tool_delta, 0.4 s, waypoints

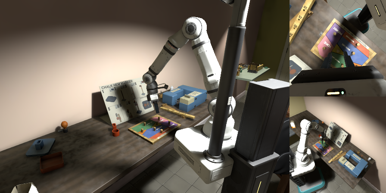R 86 492 1046, 24 97 0, -1 0 -100, 38. Base. Camera 618, 0 36 93, 100 -1 0

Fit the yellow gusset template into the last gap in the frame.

R503500485500500500554 B500500500
